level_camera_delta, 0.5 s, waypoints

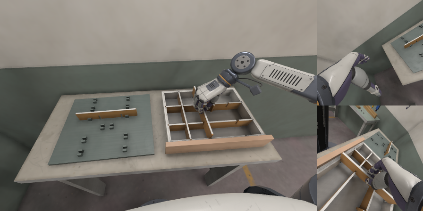R 188 446 354, -1 100 -2, -96 -2 -27, 2, tips 15 38 124, 21 55 126, 4 54 126, -13 50 121, -28 51 110. L -556 203 139, 0 100 0, 19 0 -98, 96, tips 15 12 123, 21 -106 124, 4 -106 125, -13 -107 122, -28 -104 102. Base. Head -11 50. Camera 1352, 0 76 65, 100 0 0

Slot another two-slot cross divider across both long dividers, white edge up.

R500513500502501500498t500512495i500492497m500499500r501497499 L500500499 B500500500 E501500
